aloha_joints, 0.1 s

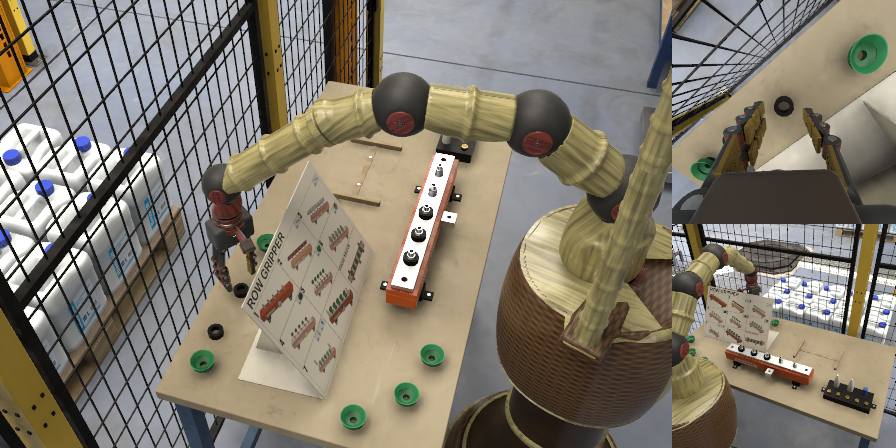R joints -30 52 22 54 0 51 46, 695 378 889, 1 0 -100, -28 -96 0, 55. Torso joints 303. Base. Camera -142 1054 2136, 44 -54 -72, -79 -61 -2
[-0.516, 0.914, 0.376, 0.942, 0.000, 0.895, 0.801, 0.42, 0.303, 0.000, 0.000, 0.000]

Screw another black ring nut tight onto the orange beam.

[-0.515, 0.920, 0.376, 0.938, 0.002, 0.892, 0.800, 0.42, 0.303, 0.000, 0.000, 0.000]
